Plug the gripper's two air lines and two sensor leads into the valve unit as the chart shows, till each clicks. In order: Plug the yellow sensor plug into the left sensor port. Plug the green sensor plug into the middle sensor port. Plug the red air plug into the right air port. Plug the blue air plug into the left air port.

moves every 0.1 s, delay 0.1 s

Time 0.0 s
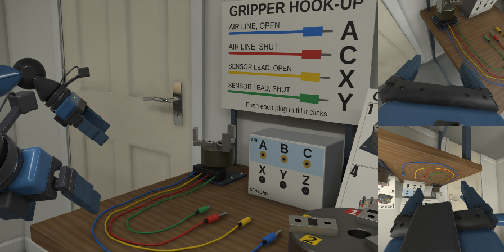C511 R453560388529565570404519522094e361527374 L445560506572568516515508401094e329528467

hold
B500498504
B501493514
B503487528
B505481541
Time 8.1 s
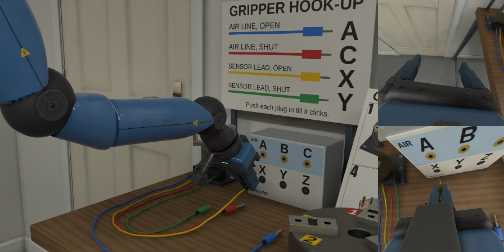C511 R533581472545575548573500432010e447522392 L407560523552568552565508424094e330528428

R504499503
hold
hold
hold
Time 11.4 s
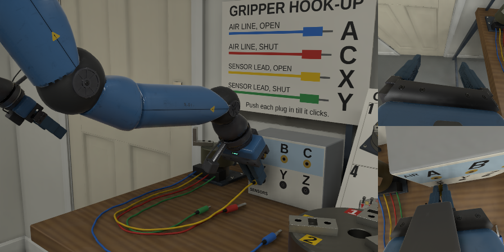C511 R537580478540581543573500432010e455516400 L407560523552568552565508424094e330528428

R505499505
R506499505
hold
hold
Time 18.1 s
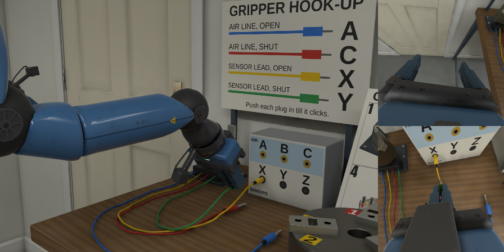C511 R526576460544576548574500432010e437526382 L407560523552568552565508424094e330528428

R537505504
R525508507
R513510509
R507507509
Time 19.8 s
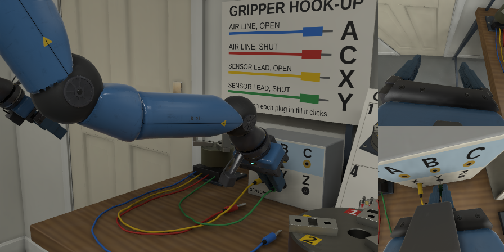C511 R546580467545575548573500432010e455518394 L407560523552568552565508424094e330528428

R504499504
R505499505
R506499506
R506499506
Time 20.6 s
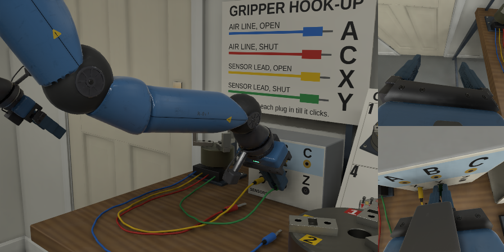C511 R548580469544576547573500432010e460515397 L407560522552568552565508424094e330528428

R508497508
R509497509
R508497507
R506497505
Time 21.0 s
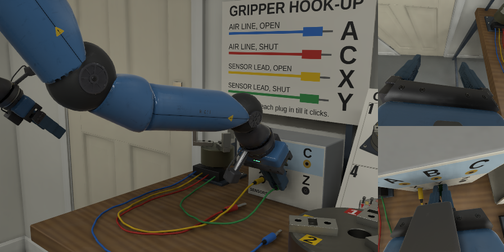C511 R548580469543577547573500432010e460514397 L406560522552567552565508424094e330528428

R504498504
R502498502
R501498501
R499499499
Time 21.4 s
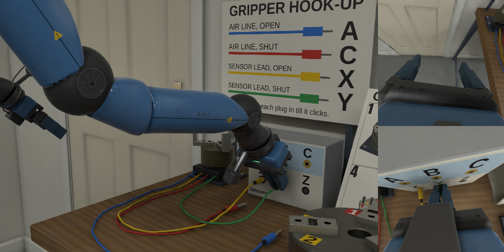C511 R548580469544576548573500432010e459516396 L407560523552568552565508424094e330528428

hold
hold
hold
hold
R499499499500500500514
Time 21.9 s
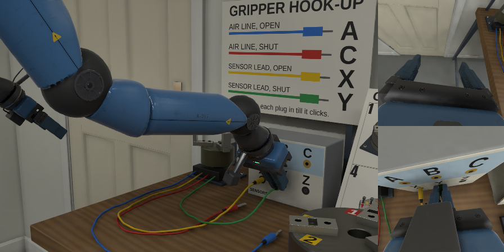C511 R548580469545575548573500432010e458516396 L407560523552568552565508424094e330528428

hold
hold
hold
R499499499
R497495497
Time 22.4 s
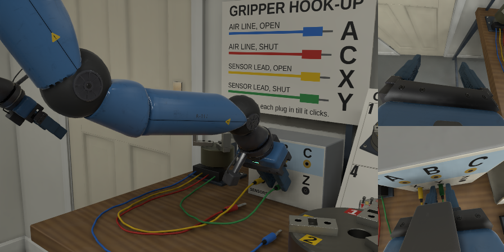C511 R548580468545575548573500432024e458516395 L407560523552568552565508424094e330528428

R493488494
R483485490500502500500
R472484487500504500500
R463489486500508500503
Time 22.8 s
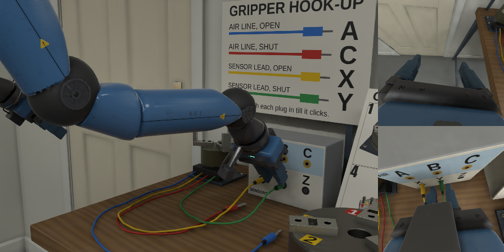C511 R544576466545575548572500431024e452520392 L407560523552568552565508424094e330528428

R459495487500513499500
R459499488501514499500
R462500489501512499500
R469501492500508500500
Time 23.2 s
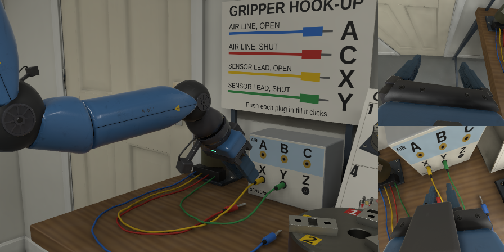C511 R527572460553574540560500420027e436526383 L407560523552568552565508424094e330528428

R478501494
R485500496500501500500
R489500497
R494500499
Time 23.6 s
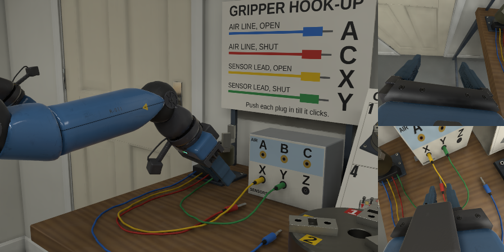C511 R516573457557574536554500416027e428528378 L407560523552568552565508424094e330528428

R498500500
hold
hold
R504504508500499500496
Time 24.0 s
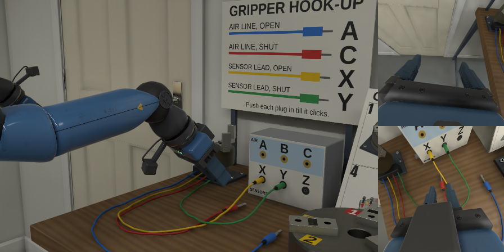C511 R514573457557574536554500416027e427528377 L407560523552568552565508424094e330528428

R507509517500498500500
R509515524500497500500
R510520525500497500500
R508523516
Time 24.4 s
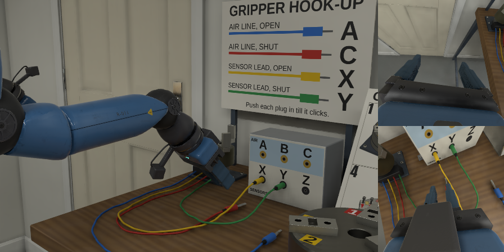C511 R518579466555574538557500418023e433526384 L407560523552568552565508424094e330528428

R505522504
R505515493
R508507486
R505507485
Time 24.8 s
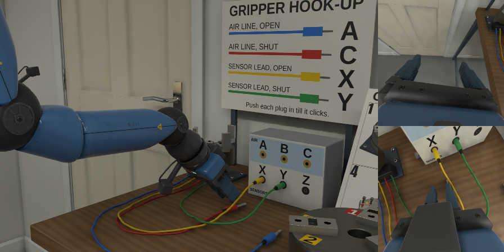C511 R521586466555574538557500418023e435526386 L407560523552568552565508424094e330528428

R501509488
R498508492
R495505495
R496502498
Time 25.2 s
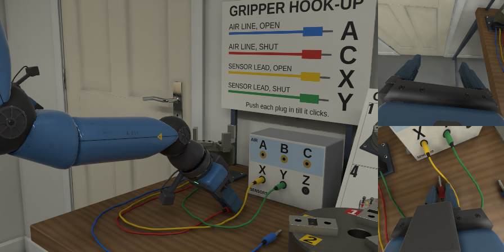C511 R521589461555574538557500418023e434526383 L407560523552568552565508424094e330528428

hold
hold
R500500500500500500477
hold
hold
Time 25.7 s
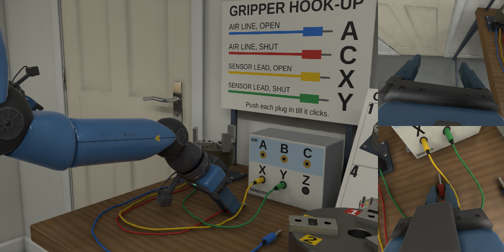C511 R520590461555574538557500418023e434527383 L407560523552568552565508424094e330528428

hold
hold
hold
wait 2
R501488500
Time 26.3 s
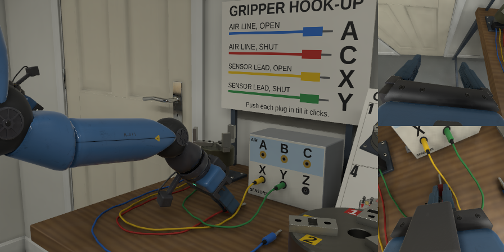C511 R520590461555574538557500418012e434527383 L407560523552568552565508424094e330528428

R503476500500499500500
R510466498500496500500
R520462494500494500500
R531467489500491500500
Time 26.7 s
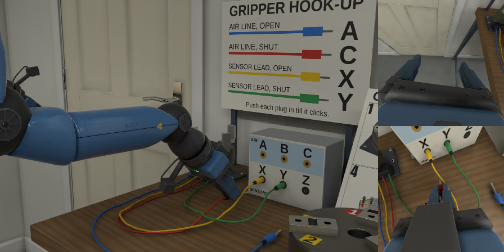C511 R523578460553574540560500420012e435527382 L407560523552568552565508424094e330528428

R540476484500489500500
R543482481500490500500
R542485482500493500500
R534489489500496500500
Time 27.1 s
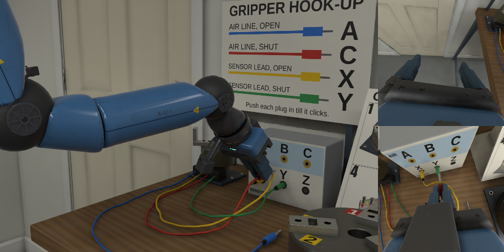C511 R541568453547574548572500430012e446524384 L407560523552568552565508424094e330528428

R525493497
R516497502
R509498505
R504499504
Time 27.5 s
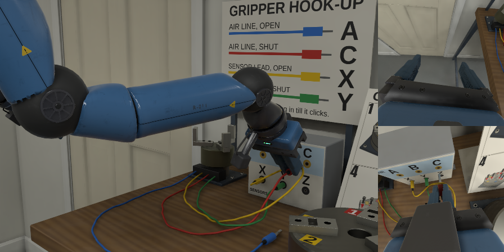C511 R551566452545574549573500432012e454521387 L407560523552568552565508424094e330528428

hold
hold
R500499500
hold
R502499502
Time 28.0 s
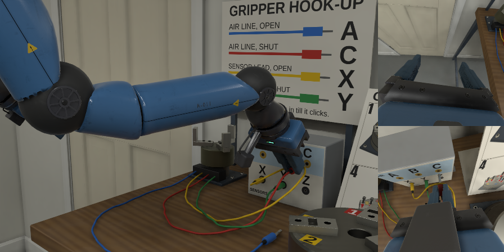C511 R552565453546574549573500432012e454520387 L407560523552568552565508424094e330528428

R503499503
R503499504
R504499504
R504499504
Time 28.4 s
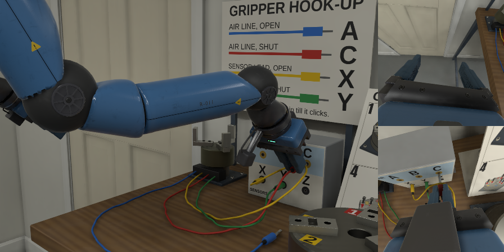C511 R553565454546574549573500432012e456519388 L407560523552568552565508424094e330528428

R503500503
R504499504
R504499504
R504500504
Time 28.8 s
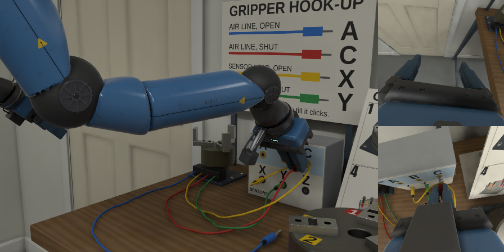C511 R555565456546574549573500432012e458518389 L407560523552568552565508424094e330528428

R504500504
R505500505500500500500
R506500506
R505500506
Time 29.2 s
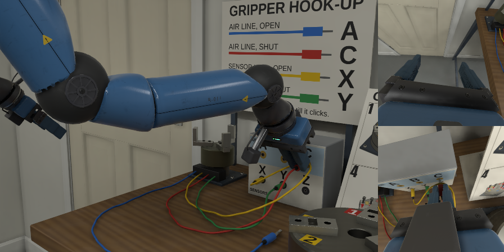C511 R556565457545575549573500432012e460517391 L407560523552568552565508424094e330528428

R505499506
R507498507
R508498508
R509498509
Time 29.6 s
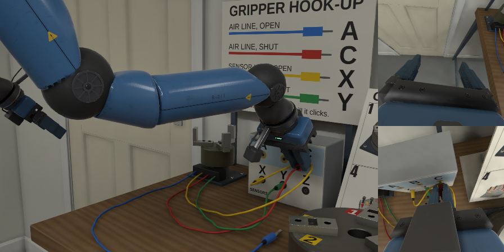C511 R556565458544576548573500432012e461516392 L407560522552568552565508424094e330528428

R510498510
R509498509
R509496510
R510496510
